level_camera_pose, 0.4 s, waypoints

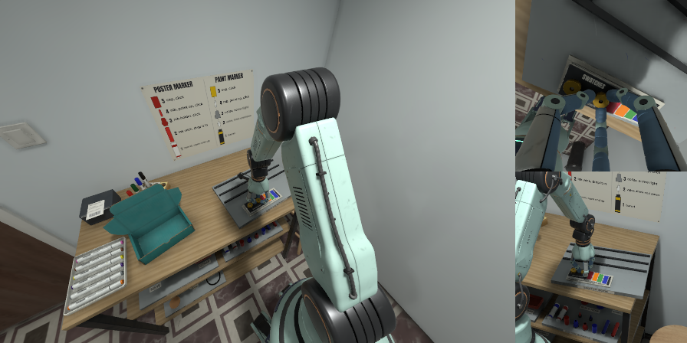R 4 653 474, 0 100 -1, 84 0 54, 20, tips 0 -19 146, 15 9 146, -16 9 146. Base. Camera 713, 0 70 71, 100 0 0
R501663369500600499584500554020t500500500i500500500m500500500 B500500500

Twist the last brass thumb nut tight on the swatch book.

R501663368500600499593500537005t500505498i493497497m506495497
